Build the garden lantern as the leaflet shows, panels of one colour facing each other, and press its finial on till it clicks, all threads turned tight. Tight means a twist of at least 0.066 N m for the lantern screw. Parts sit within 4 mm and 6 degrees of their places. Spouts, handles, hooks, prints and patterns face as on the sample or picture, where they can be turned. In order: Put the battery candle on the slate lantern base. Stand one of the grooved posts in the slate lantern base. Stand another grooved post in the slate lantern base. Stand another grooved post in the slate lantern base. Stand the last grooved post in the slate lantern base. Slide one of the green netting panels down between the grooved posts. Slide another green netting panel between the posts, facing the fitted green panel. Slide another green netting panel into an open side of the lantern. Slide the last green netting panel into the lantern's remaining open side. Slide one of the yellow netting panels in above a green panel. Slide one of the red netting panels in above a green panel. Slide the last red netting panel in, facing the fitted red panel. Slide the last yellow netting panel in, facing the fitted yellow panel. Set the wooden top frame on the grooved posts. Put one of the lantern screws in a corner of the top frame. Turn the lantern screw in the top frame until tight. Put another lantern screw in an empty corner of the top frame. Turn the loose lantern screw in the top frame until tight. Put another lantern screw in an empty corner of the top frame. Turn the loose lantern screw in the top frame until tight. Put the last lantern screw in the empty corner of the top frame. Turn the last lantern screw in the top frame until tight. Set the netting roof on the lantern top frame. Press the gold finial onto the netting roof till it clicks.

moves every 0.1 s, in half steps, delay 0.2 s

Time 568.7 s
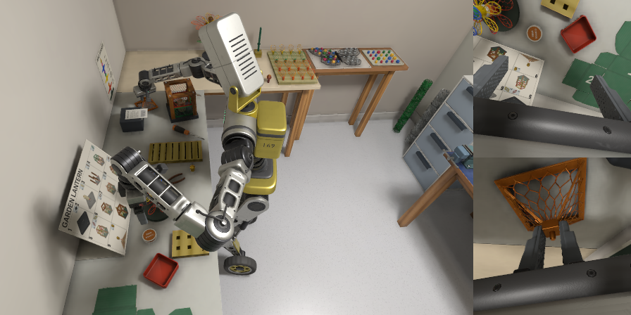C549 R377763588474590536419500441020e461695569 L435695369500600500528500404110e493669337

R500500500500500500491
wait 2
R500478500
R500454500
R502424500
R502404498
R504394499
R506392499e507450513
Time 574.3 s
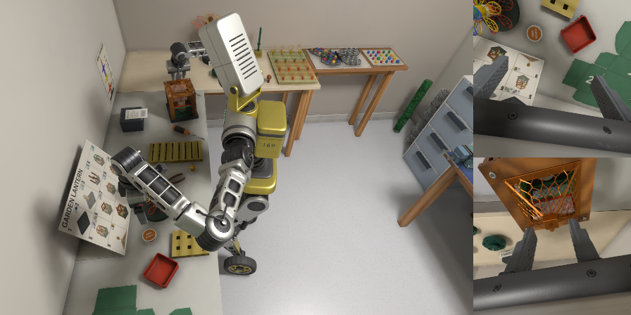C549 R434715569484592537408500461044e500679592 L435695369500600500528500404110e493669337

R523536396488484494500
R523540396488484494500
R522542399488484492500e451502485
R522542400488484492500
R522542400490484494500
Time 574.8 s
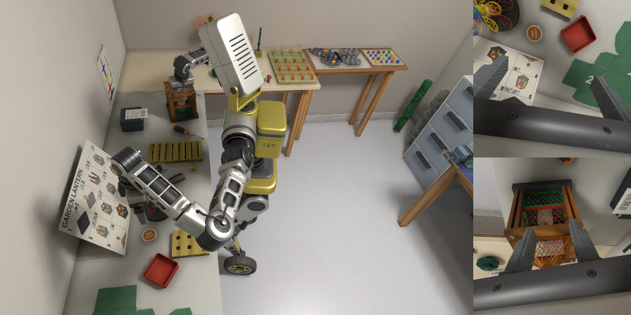C549 R441725541485596525415500447044e489680589 L435695369500600500528500404110e493669337

R524544400490484492500
R524544400488484492500e431512458
R522546400488484492500
R522546400490484492500
R525546402490484492500
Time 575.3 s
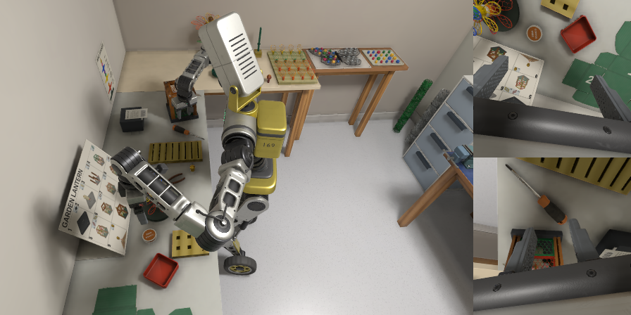C549 R447736517488598515423500436044e470683579 L436695369500600500528500404110e493669337

R523546402490486492500
R523548402490486492500
R523550404492484492500e448534424
R524552406492484492500
R522554409492486492500
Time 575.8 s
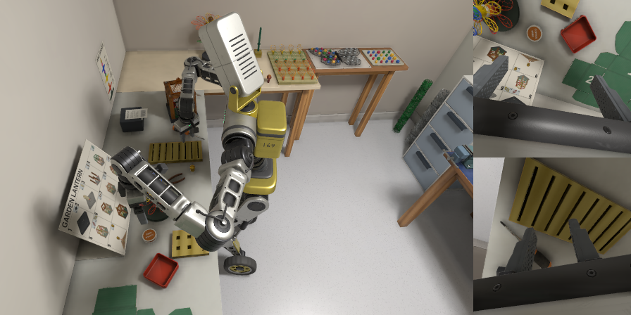C549 R454751488495600505434501425044e453693559 L435695369500600500528500404110e493669337

R520556417492488494500
R515550439495490495500
R510542463495492497500
R505524485
R501508496
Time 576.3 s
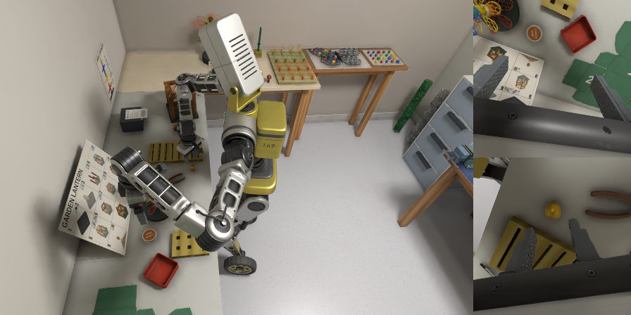C549 R458764471500600500441500419044e448704542 L435695369500600500528500404110e493669337

hold
hold
R502512502
R504524501
R504532501
R502536500
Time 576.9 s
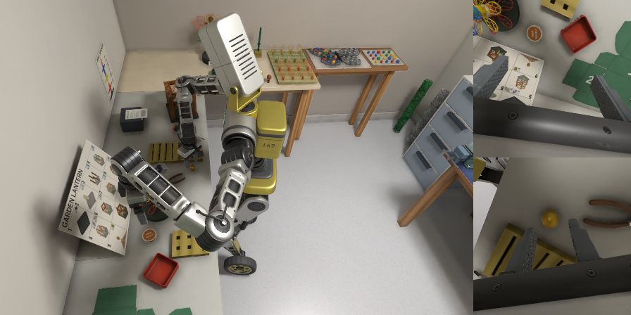C549 R459766471500600500441500419044e449706542 L435695369500600500528500404110e493669337

R502534500
R500528500
R500518500
hold
hold
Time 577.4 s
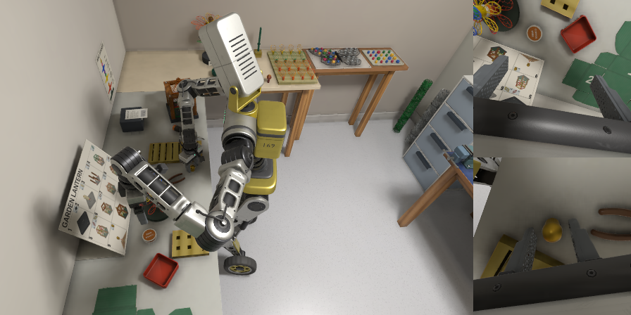C549 R459775471500600500441500419044e450710542 L435695369500600500528500404110e493669337

hold
R500498500500500500472
hold
hold
hold
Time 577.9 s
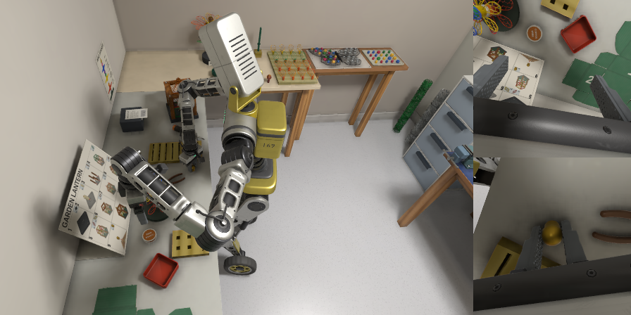C549 R459775471500600500441500419025e450710542 L435695369500600500528500404110e493669337

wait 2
R498480502e494482501
R498458509
R494440526
R488430548500502498500
R484428565
R483432576502502500500
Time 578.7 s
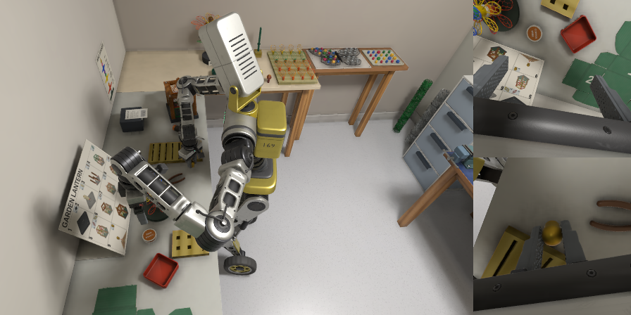C549 R458765475500600499441500419025e450702548 L435695369500600500528500404110e493669337

R480438581
R480442583500502500500
R481444586500502500500e559456579
R479446587e564456572
R479448587502502500500e568462564
